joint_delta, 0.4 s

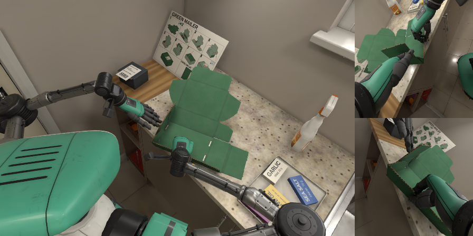R joints 116 62 -114 143 40 -64 81, 422 -106 954, 19 4 -98, 95 26 19, 0, tips 18 42 124, 20 55 126, 5 52 124, -12 46 121, -28 49 110. L joints 88 51 -64 119 90 -81 6, 425 88 1028, -7 14 -99, -49 86 16, 29, tips 55 -104 74, 26 -141 100, 4 -154 102, -18 -145 98, -40 -123 85. Torso joints 236. Base. Camera -21 -240 1708, 62 20 -76, 37 -93 5

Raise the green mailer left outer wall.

R492494494493496502503500t501531484i499479491m500493496r500499499l500500500 L484539509509512517473499i502496493m501502501r500500500l500501500 B500500500
